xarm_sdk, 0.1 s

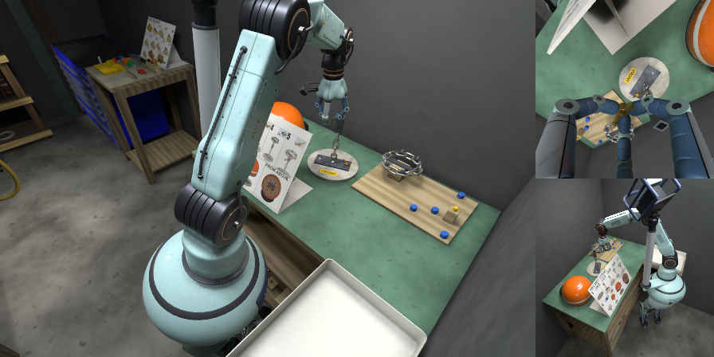R 271 458 262, 6 -1 -100, 33 94 1, 11, tips 0 -17 132, 11 6 132, -9 5 132. Base. Camera 144 -386 738, -7 75 -66, 100 9 -1
arm.set_servo_cartesian([271.2, 457.6, 262.4, 179.5, 3.5, 160.6])
arm.set_gripper_position(63)
arm.move_thumb(0.0, -16.8, 132.1)
arm.move_index(11.1, 6.2, 131.5)
arm.move_middle(-9.2, 4.5, 132.2)
base.move(0.0, 0.0, 0.0)

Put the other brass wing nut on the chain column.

arm.set_servo_cartesian([258.0, 469.2, 254.6, 180.3, 3.4, 172.1])
arm.set_gripper_position(0)
arm.move_thumb(0.0, -11.9, 129.6)
arm.move_index(6.0, 1.4, 127.5)
arm.move_middle(-3.3, 1.4, 128.5)
base.move(-0.1, 0.0, 0.0)
